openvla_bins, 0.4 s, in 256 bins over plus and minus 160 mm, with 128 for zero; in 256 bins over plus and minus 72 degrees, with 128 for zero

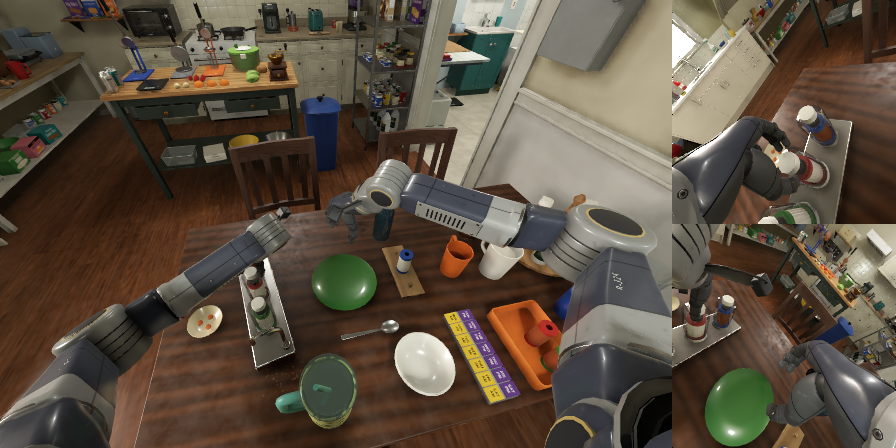R 16 16 670, 0 70 71, -58 -58 57, 56, tips 15 11 125, 24 82 126, 6 83 126, -10 40 66, -22 39 60. L -234 126 710, 1 70 72, 94 25 -25, 44, tips 15 -17 124, 24 -76 125, 7 -77 125, -10 -40 66, -21 -39 60. Base. Camera 778, 0 -70 -71

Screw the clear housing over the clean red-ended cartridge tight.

128 128 128 128 128 128 149 128 128 128 128 128 128 128 128 128 128 128 128 128 128 128 129 128 127 128 119 119 118 128 128 128 128 128 128 128 128 128 128 128 128 128 128 128 128 128 128
